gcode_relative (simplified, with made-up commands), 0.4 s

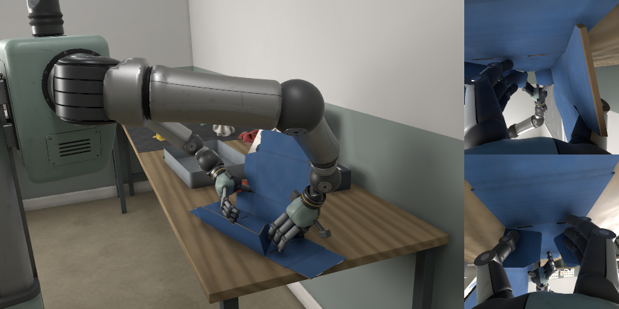R 575 -104 855, -10 49 -87, -99 -13 4, 78, tips 0 -49 145, 23 47 147, 0 47 147, -23 48 146. L 578 120 862, 12 -86 -50, 99 7 13, 86, tips 0 53 145, 23 -53 146, 0 -50 147, -23 -50 147. Base. Camera -84 -971 1425, 47 83 -29, 86 -50 -5

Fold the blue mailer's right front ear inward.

T1 G91 G1 X-9.3 Y26.4 Z-0.4 A-0.3 B2.6 C0.5 S79.1
T2 G91 G1 X0.0 Y0.0 Z0.0 A0.0 B0.0 C0.0 S84.0
T2 M100 (index) 0.0 1.9 0.1
